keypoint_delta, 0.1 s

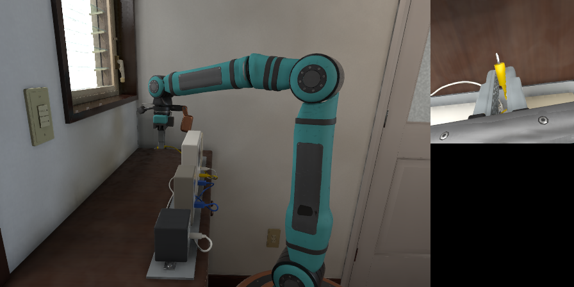R -200 285 970, -2 100 -6, -4 6 100, 11. Camera 390, 1 27 96, 100 -4 0

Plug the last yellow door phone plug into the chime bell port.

R560487492501500510500499488
